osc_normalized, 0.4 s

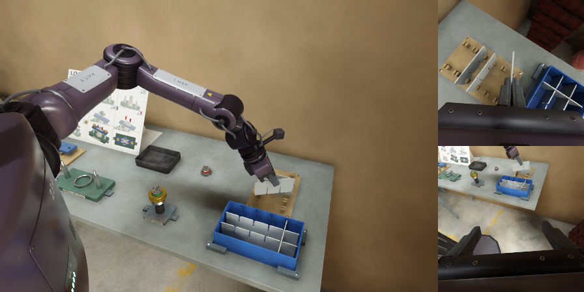R 363 -299 317, 26 78 -57, 95 -32 0, 110. L 639 243 138, 52 -13 -84, -24 -97 0, 1. Base. Camera 243 -303 735, 30 76 -58, 93 -37 0

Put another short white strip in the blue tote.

[0.000, 0.000, 0.000, 0.000, 0.000, 0.000, -1.00, -0.102, -0.140, 0.000, -0.001, 0.000, 0.426, 1.00, 0.000, 0.000, 0.000]
